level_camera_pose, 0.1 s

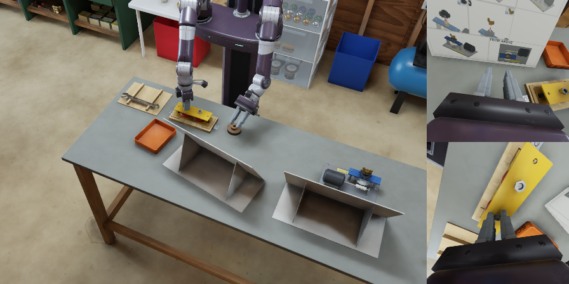R -116 1372 1402, -1 100 0, 29 0 -96, 16. L 110 1333 1252, -53 56 -64, -77 0 63, 28. Base. Camera 1452, 1 76 65, 100 -1 0
R471843600499600500529500404016 L528833563447556436423500563028 B500500500

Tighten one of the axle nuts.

R471843600499600499479499402000
